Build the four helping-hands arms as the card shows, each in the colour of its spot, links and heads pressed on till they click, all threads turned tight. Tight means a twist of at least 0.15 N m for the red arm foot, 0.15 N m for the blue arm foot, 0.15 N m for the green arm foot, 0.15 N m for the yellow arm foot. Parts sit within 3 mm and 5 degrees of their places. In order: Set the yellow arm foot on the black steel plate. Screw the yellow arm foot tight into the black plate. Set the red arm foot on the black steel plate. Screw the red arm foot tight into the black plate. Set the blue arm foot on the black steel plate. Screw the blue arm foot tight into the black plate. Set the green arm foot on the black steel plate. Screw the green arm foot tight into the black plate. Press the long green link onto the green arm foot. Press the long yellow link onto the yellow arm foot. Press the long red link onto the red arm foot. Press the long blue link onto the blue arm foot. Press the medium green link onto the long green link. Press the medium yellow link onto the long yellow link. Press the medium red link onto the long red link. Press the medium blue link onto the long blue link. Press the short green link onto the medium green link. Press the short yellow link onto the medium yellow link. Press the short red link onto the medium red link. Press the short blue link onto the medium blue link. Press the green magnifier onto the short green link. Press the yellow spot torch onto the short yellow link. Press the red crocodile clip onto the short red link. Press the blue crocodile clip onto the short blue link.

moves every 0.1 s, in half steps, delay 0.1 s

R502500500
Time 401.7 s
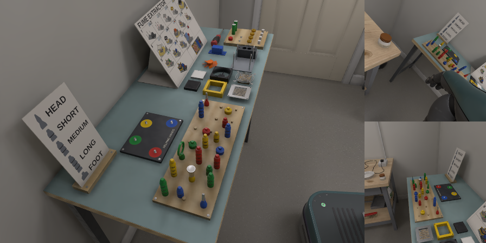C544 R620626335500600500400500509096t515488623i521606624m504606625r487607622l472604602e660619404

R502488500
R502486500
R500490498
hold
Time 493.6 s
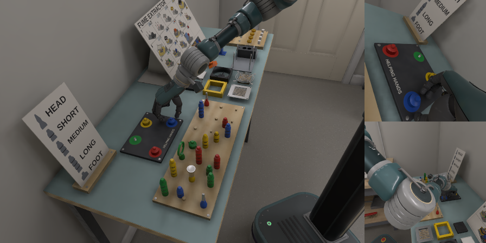C544 R478661418500600500403500476036t515521625i524572625m506572625r490540566l479539560e566586471

Ri500501500
Ri500501500
hold
hold
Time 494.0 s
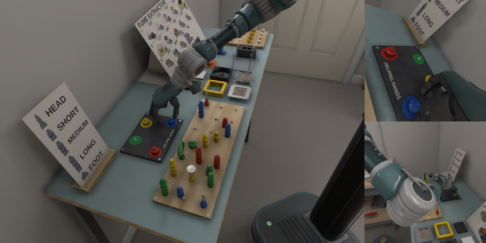C544 R478661418500600500403500476036t515521625i524572625m506572625r490540566l479539560e565586471

R506498485
R510500471
R511498461
R515498462
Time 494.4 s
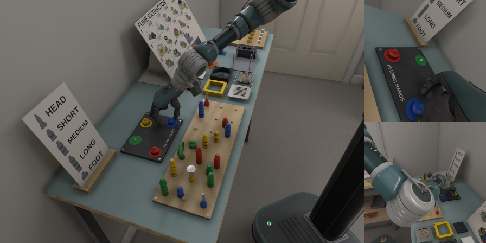C544 R479661413500600500403500476040t511517625i524573625m506572625r490540566l479539560e566588469

R538498471t505505499
R556500489t504506499
R544498520t501502500
R513498542t499499500
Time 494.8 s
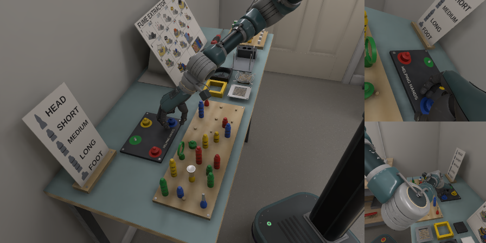C544 R486660411500600500403500475037t516522624i524573625m507576626r490540566l479539560e570588471

R493500556
R485502557m499491498
R470502528m499491498
R455502492i498492499m500498499
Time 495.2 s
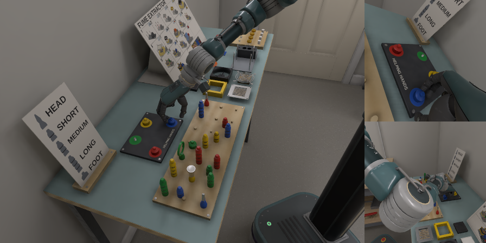C544 R483661421500600500403500476037t515521624i524575625m506571625r490540566l479539560e569584474

R466498465i499496500m500501501
R491498459i500499500
R509498461i500501500
R517498464t503502500
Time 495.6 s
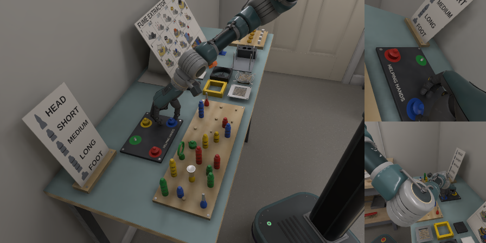C544 R479661414500600500403500476039t511518624i524572625m506572626r490540566l479539560e566588469

R536498472t505505500
R556498491t504505500
R542498519t501501500
R515498542
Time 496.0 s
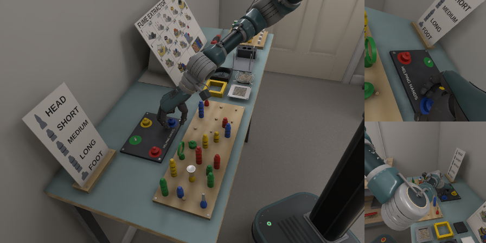C544 R486660411500600500403500475037t516522624i524572625m507577627r490540566l479539560e570588471

R493500556t499499500
R485502557m499491497e487462523
R468502528m499490497
R455500492i498492499m500497499
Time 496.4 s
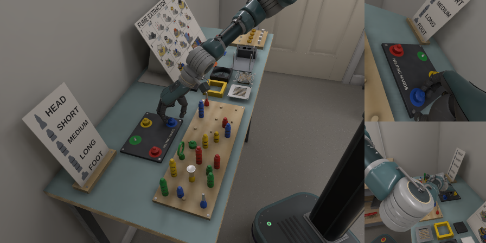C544 R483661420500600500403500475037t515521624i524575625m506571624r490540566l479539560e568583474

R466498465i499497500m500501501
R491498461
R511500463i500501500
R517498462
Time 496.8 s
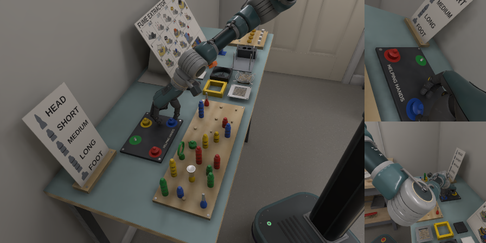C544 R479661414500600500403500476039t511518624i523572625m506572625r490540566l479539560e565588469

R538498473t505504500
R556498491t504504500
R544500520t501501500
R513498542
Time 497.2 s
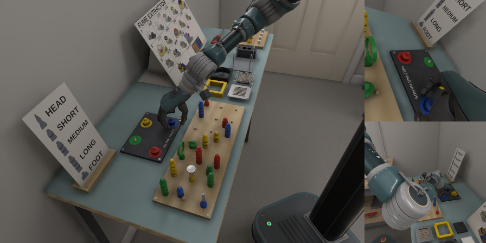C544 R486660411500600500403499475038t516522624i523572625m507577626r490540566l479539560e570588471

R493500556t499500500
R483502558m498491498
R468502532i499498500m498489497
R454500496i498493500m500496499
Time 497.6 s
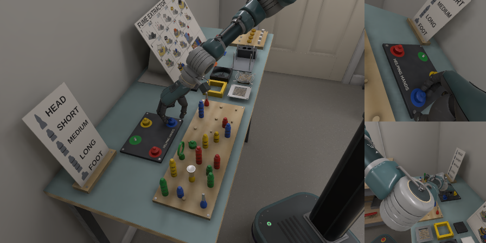C544 R483661420500600500403500475037t515521624i524575625m506571625r490540566l479539560e568583474

R466498465m500501500
R489498458i500499500
R509500463
R514498466
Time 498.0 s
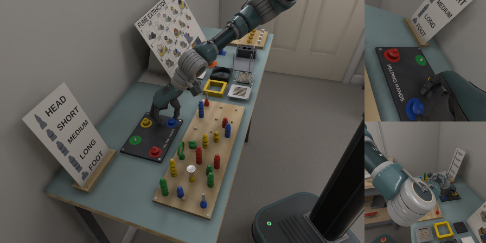C544 R479661414500600500403500476039t510518624i523572625m506572625r490540566l479539560e565588469

R520500488t506504500
R522502515t505505500
R517504522t501502500
Rt499500500
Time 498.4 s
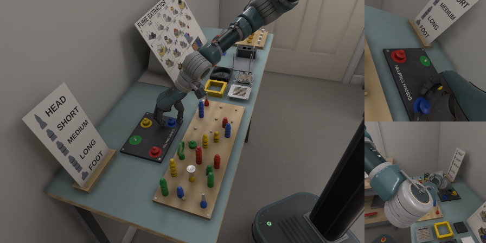C544 R482661414500600500403500475035t517522624i524572625m506572625r490540566l479539560e567587471

R504498501
hold
hold
R500500498
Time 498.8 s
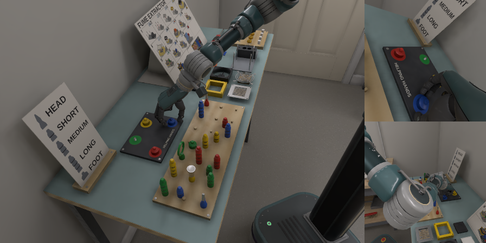C544 R482661415500600500403500476035t515522624i524572625m506572625r490540566l479539560e568587471

R498500498t500503500i500497500m500498500
Rt500505500i500495500m500496500
R500498498i500495500
Rt500505500i500495500m500496500
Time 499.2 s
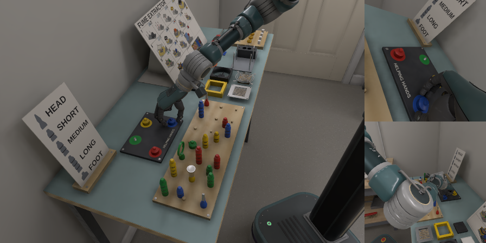C544 R482661414500600500403500476027t515526624i524567625m506568625r490540566l479539560e567587470

Rt500505500i500495500m500496500
Rt500504500i500495500m500496500
Rt500500499i500495500m500496500
Rt500499500i500499500m500496501
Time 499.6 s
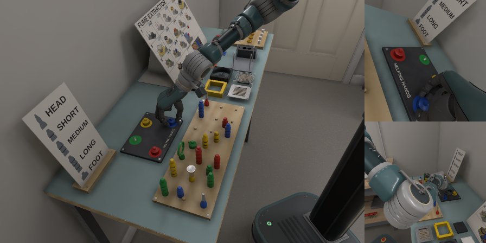C544 R481661414500600500403500476022t515527624i524562626m506564625r490540566l479539560e567587470

Rt500506499i500497499m500499500
Rt501518495i499493497m500495497r500501498l500501498
Rt502527491i498488496m500491495r500500497l500500497
Rm500490495r500500497
R500498500500502500500t502525491m499489495r500500497l501500497
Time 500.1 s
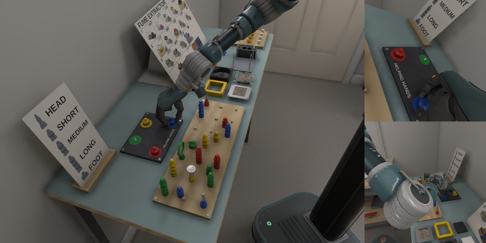C544 R482661414500600500403500476017t515530624i524561625m506564625r490540563l479539557e567587470

R500498500500516500500i498488496r500500497
R500498500500532500500t503527490m499488495r500500497l501501498
R500498500502540502500t504528489i498488495m500488495r500500497l500500498
R500498500502542502500l500500498
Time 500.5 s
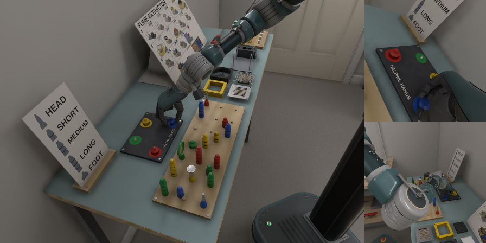C544 R482661414500600500400500496017t512530624i524560625m506564625r491540559l479540554e570593467

R500498502502542500500r500501497l500500498
R500498502500542500500e504532466
R500498502500542502500t509528489i497489496l500501499
R500498502502542502500r499501499l500501499
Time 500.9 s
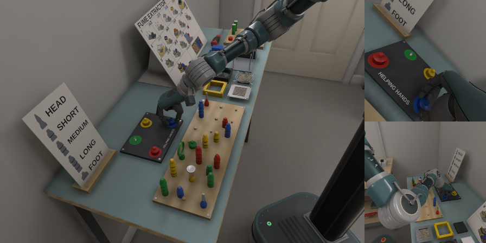C544 R481661414500600499402500521016t510530624i524559624m506564625r491541557l479540552e572600460

R499498504502542500500
R499498504502542500500t512528489m499487494r499501499l500501499
R499498504500544500500
R499498506502544502500
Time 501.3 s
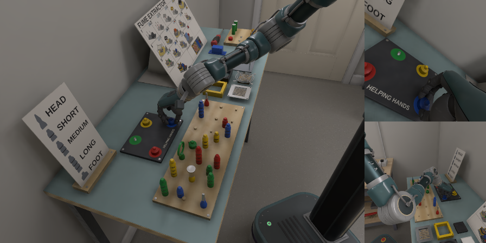C544 R481661414501600499412501548016t509531624i524559624m506564625r490542556l478541551e572606451

R499498506502544502500t514528489r500502499
R501498506502544500500
R501498508500544500500t516528489e483514460
R501498508502540500500e482512465
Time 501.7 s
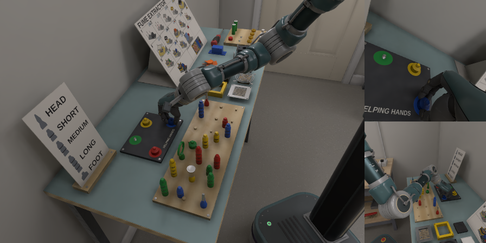C544 R481661414500600499431501573016t510530624i524558624m506565625r490543556l478542551e570611442

R501498508502528500500t518529489m500486494
R503498508
hold
hold
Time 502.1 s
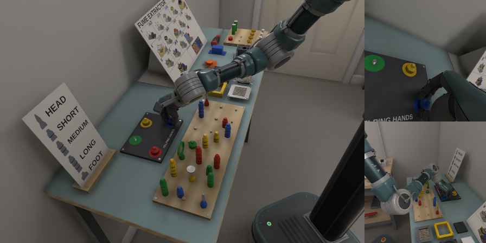C544 R481661414500600499437501578015t512530624i524557624m507565625r490543556l478542551e569612439

R503498506t508515496i499496499m499492497
R503498504t499500500i500499500m499500500
Rt499499500i500501500m500501500
R506494503502500500500t500499500i500502500m500502500
R508472497502488500500t501499500i500503500m500502500
R512448487502472500500t500499499i499502499m500503500
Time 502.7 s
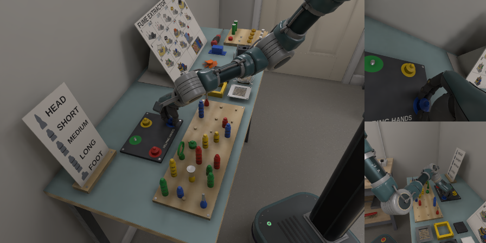C544 R481661414500600500437500578022t511527625i525560625m507566625r490543556l478542551e569611440

R517444476500450500500t501496499i500507500m500504500r500498504l500500502
R522456469500430498500t502498500i499506501m500501500l500499503
R525472465500420498500t503499500i500506501r500498507l501498506e514454582
R525478465500418500500r500500504e508444582
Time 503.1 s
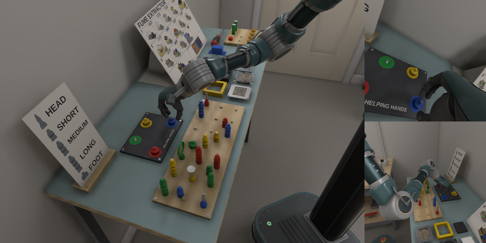C544 R484651410500600501413500549028t513524624i524566625m507569625r490541559l478541553e571605453

R525482465500418500500i500502500m499499500r500500504l500500503
R525482463498416500500l500500502
R525484463498416498500r500500502
R525484465498418498500r500500502l501499502
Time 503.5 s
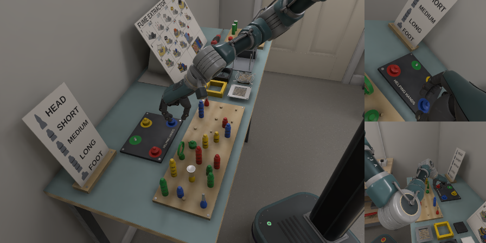C544 R489647403500600501400500493028t514525624i524568625m506568625r490541564l478540558e570593467

R522482467500418500500
R522482467498418500500r500499501
R524484467498418500500
R522484467498420498500
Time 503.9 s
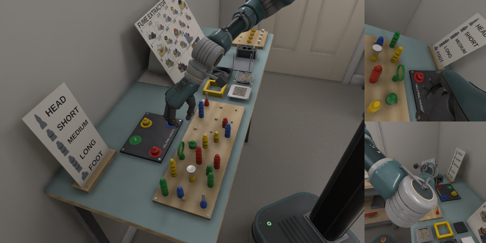C544 R493644396500600501420500440028t514525624i524568625m506568625r490541566l479539559e563578475

R522484467500420498500
R522482469500420500500
R522484471498426500500
R517486474498438500500
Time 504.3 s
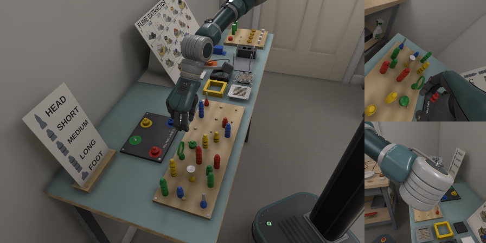C544 R498641390499600501465501406028t514525624i524568625m506568625r490540566l479539559e555573473

R512492483498462498500
R507496493
R504498499500498500500
hold
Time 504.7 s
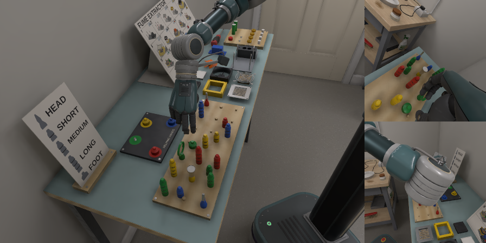C544 R499640387500600500487500401028t514525624i524568625m506568625r490540566l479539559e553574472

hold
hold
hold
R502500498
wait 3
R504528497
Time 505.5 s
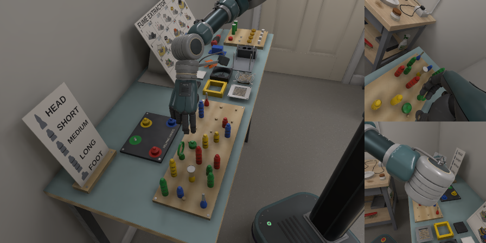C544 R499640387500600500486500401028t514525624i524568625m506568625r490540566l479539559e553574472

R504558497
R504580497
R500578498
R502566498
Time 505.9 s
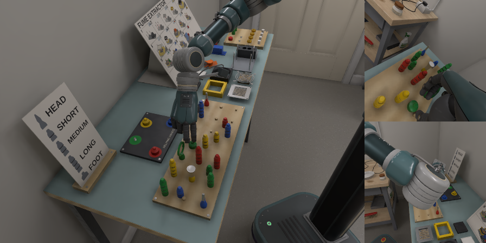C544 R499654387500600500487500401028t514525624i524568625m506568625r490540566l479539559e554581468

R504548499
R504524499
R502508500
hold
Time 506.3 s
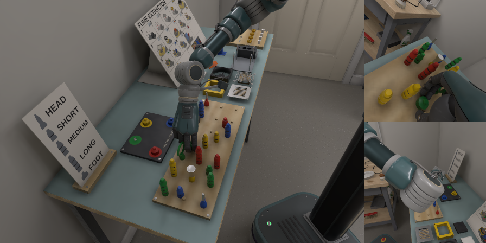C544 R500660387500600500486500401028t514525624i524568625m506568625r490540566l479539559e555585466

Rt501501500i500498500m500498500
R502498498t501503500i500496500m500496500
Rm500496500
Rt500503500i500496500m500496500
Rt500503500i500496500m500496500
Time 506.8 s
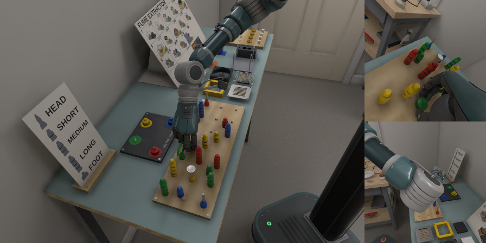C544 R499660387500600500486500401021t515527624i524564625m506564625r490540566l479539559e555585466

Rt500498500i500496500m500496500
Rt500502500i499499500m500499500
Rt501510498i499497499m500497499r500500498l500501498
Rt502519495i499495498m500495497r500500497l500500497
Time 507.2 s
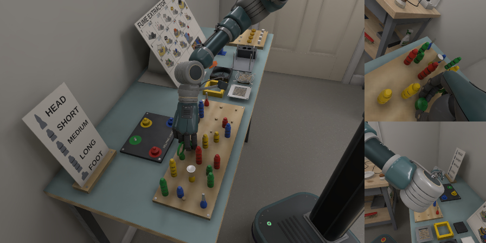C544 R500660387500600500486500401020t515527624i524563625m506562625r490540565l479539559e555584466

Ri499493497m500493496r500500497
Rt501518495i498490497m500491496r500500497l501501498
Rr500500497l501501498
Rt501517495l501501498
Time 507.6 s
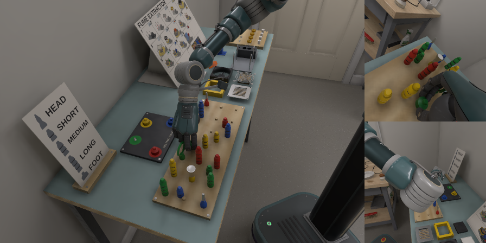C544 R499660387500600500486500401018t516530624i523563625m506562625r490540561l479540556e555585466

Rr500500497l500500498
hold
R502494498i499491497r500501497l500500498
R502468498
R502438498
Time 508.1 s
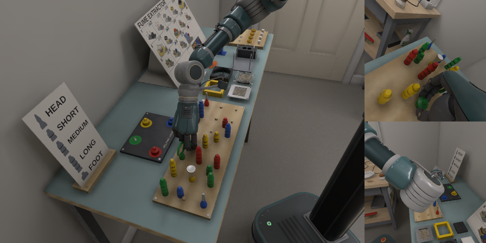C544 R499656387500600500486500401018t516529624i524562625m506562625r490541558l479540552e555584466

R498410500r500501499l500501499
R490406501500506500500
R459434507500520500500
R428474513500534500500r499501499l500501499
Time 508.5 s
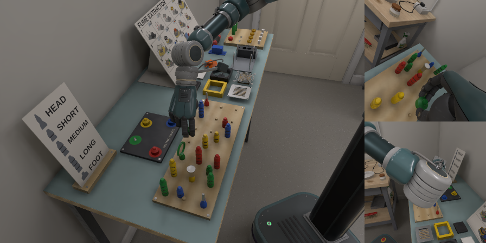C544 R496642387499600500481500402018t516529624i524562625m506562625r490542557l478541552e553576470

R407510518500542500500
R401526520500544500500
R403534520500544500500
R405536520500544502500
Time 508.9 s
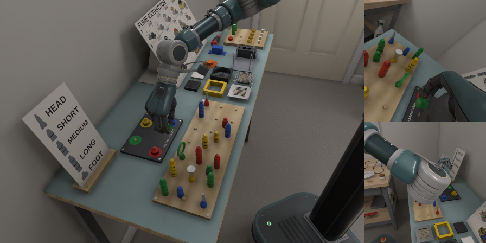C544 R476646391501600500453500412018t516529624i524562625m506562625r490542556l478542551e549581464

R405536520502544502500
R405536518502544502500
R415532517502540502500
R430528513502532502500
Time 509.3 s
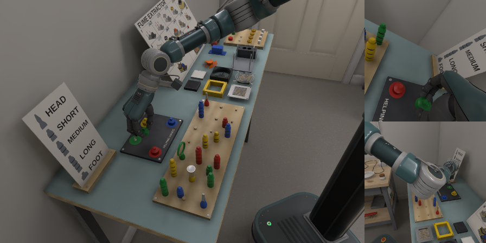C544 R457653395501600500429501430018t516529624i524562625m506562625r490542556l478542551e543587453

R459516509500520502500
hold
hold
hold
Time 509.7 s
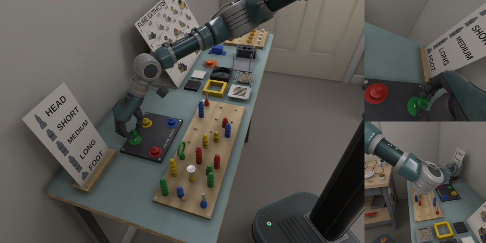C544 R451655396501600499423500436018t516529624i524562625m506562625r490542556l478542551e541588449

R502498498502500502500
hold
R502504496
R502514496
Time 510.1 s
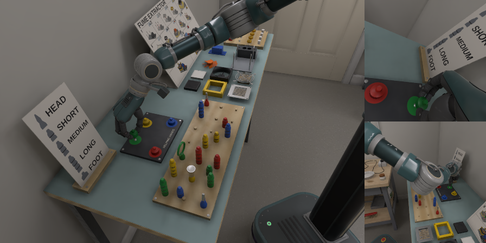C544 R451656396500600500423500436018t516529624i524562625m506562625r490542556l478542551e541588449

R501522496
R501522496
R502516498500512500500
R504510501500536500500
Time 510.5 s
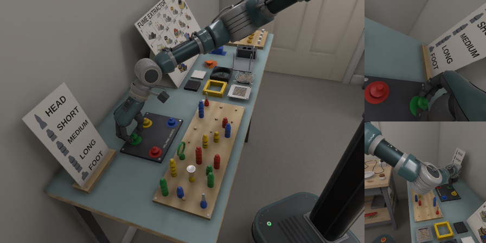C544 R451659396500600500421500438017t515529624i524562625m506562625r490542556l478542551e541590447

R504510501500556500500
R504504501500564502500
R504504501500552502500t501518495i499492498m499493498r500501500
R504504501502528500500
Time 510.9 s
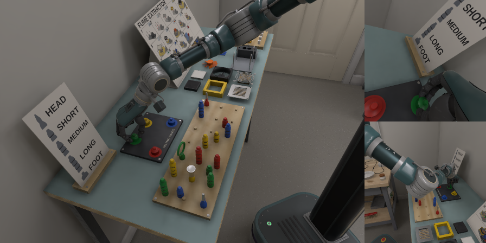C544 R451660396499600499404499472017t515529624i524562625m506562625r490543556l478542551e544594445

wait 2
Rt502514496i499495498m500494498
Rt501505499i499498500m500498500
Rt500499500i500501500m500501500
Rt500499500i500501500m500502500
Rt500499500i500502500m500502500
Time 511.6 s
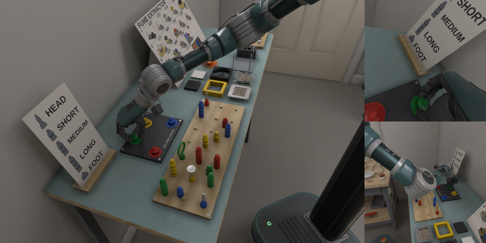C544 R451660396500600500403500475020t514527624i524562625m506563625r490543556l478542551e545595444

Rt500498500i500503500m500503500
Rt500495500i500507500m500506500r500499501l500499501
Rt501493500i500508500m500508500r500500503
Rt501496500i499506500r500498506l501498505
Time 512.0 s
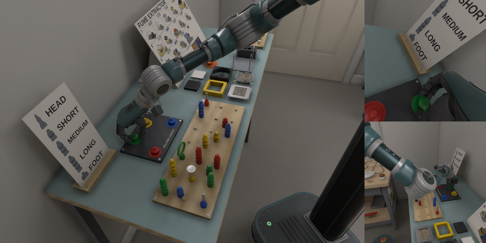C544 R451661396500600500403500475029t514524624i525568625m506568625r490543557l478541551e545595445

Rr500499503l501499503
Rm501501500r500497504l501499506
R504496499r500498504
R509496493l500499504
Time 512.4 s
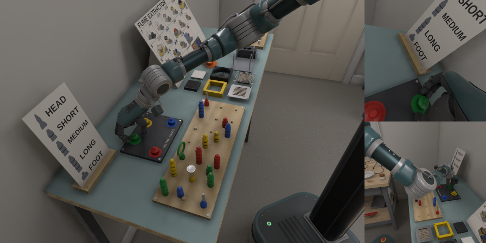C544 R451661396500600501403500475036t515521624i524572625m506572625r490540562l479539557e545595445

R525496479
R536498468r500501501
R525498493r500501501
R507500527
